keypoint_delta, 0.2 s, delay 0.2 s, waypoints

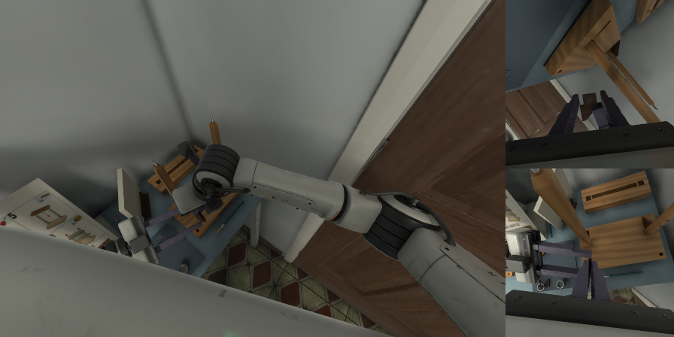R -152 486 232, -37 92 15, 78 22 59, 7. L -170 519 225, 78 22 59, -42 -52 74, 48. Base. Head 14 53. Camera 1352, 0 80 61, 100 0 0

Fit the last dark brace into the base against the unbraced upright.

R499499500506503504496500496 L495498496500500500500500500 B500500500 E499500
